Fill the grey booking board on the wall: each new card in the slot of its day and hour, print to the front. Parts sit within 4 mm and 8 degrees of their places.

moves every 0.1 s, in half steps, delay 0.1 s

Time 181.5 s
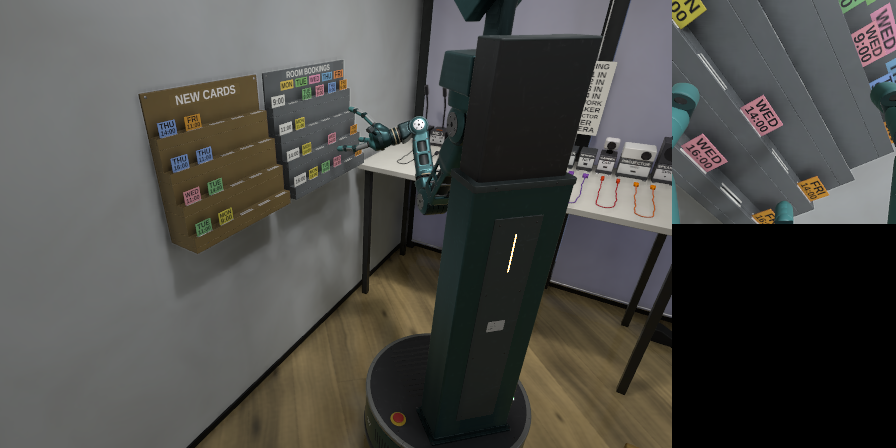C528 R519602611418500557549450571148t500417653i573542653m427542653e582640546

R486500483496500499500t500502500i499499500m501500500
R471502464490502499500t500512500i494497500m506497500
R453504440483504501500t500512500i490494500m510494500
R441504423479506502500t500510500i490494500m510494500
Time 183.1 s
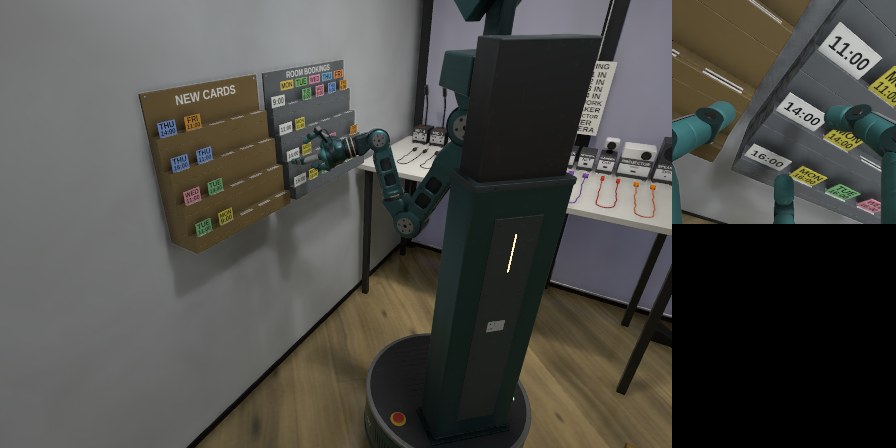C528 R479605556425530559560494580079t500448653i539523653m460523653e560645520

R442504412474504505500t500501499i495497499m505497499
R442504412474506503500t500503500i499499500m501500500
R442504412474506503500t500505500
R443502410476506503500t500505500
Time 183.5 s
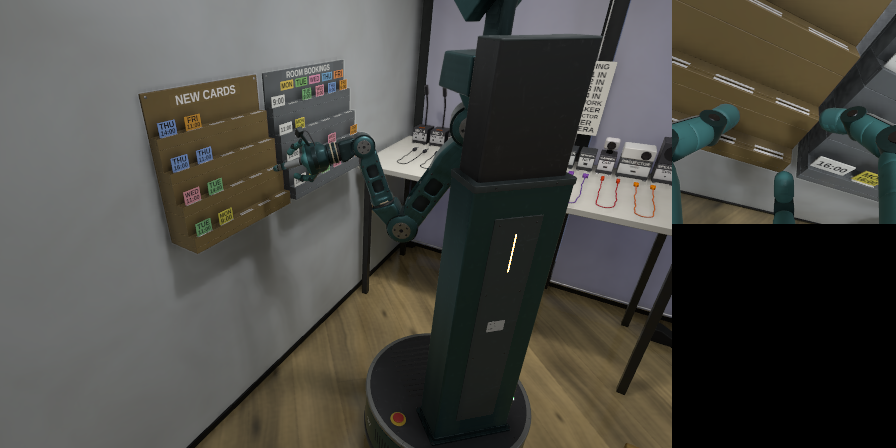C528 R467607537427539555563511577070t500452652i535520652m465520652e552644511

R443504410476508503500t500502500i498499500m502499500
R442504412477508502500t500502500i501500500m499500500
R442504412477508502500
R442506412474508503500
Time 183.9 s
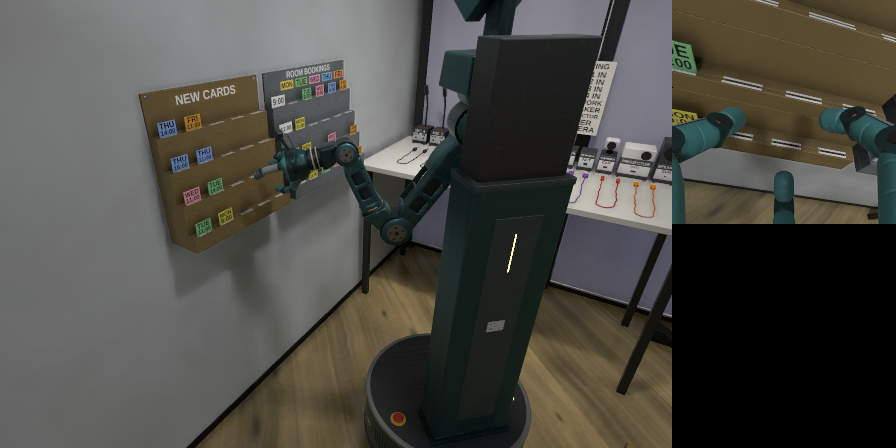C528 R455608519429547552567524570067t500456652i535520653m464521653e544640501

R442506412476510503500
R444504415476508503500
R454502428480506503500
R469502447487504502500
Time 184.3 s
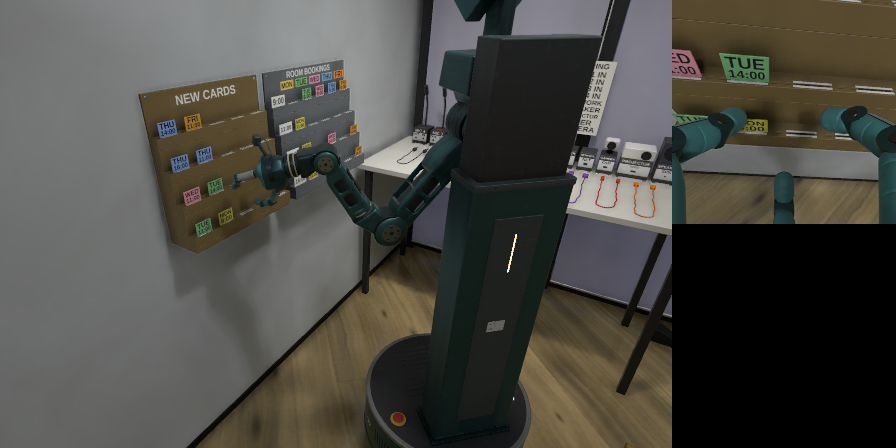C528 R443609501432555548571537560068t500457652i537521653m463521653e537634492

R485502473
R494500492498500501500
hold
hold
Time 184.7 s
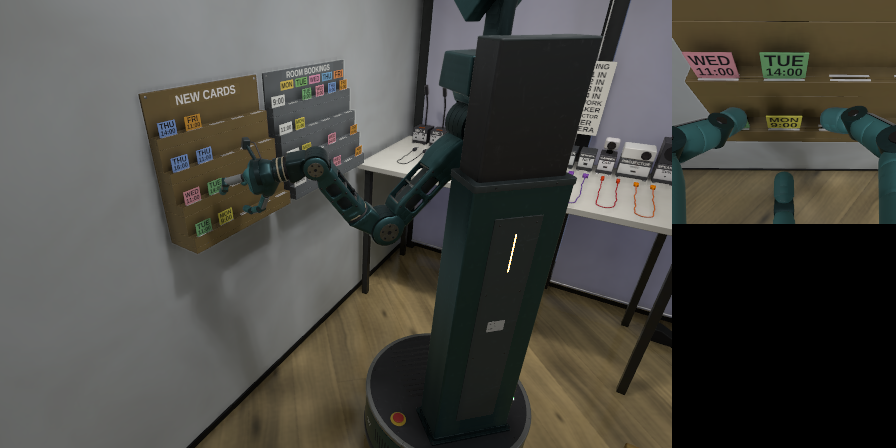C528 R439609493432557546572541556069t500457652i537521653m463521653e535632488

R502500501
hold
R493502504
R479506515
R461510526
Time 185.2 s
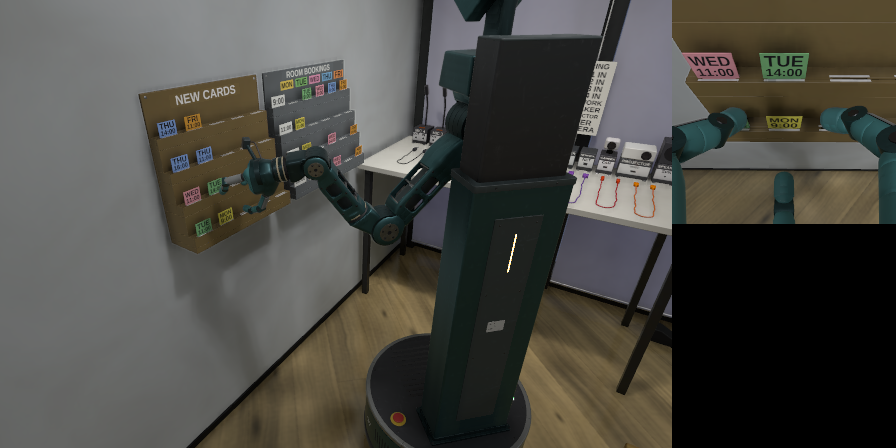C528 R439610494432557546572541556069t500457652i537521653m463521653e535632488

R448516535
R448516537
R455510533
R468506524
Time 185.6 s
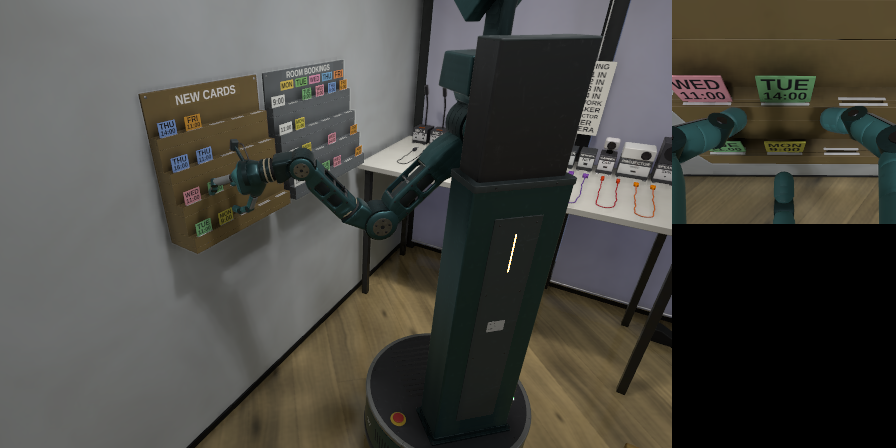C528 R429612500432557546572541556069t500457652i537521653m463521653e531629492

R478502517
R487502509
hold
R498500501
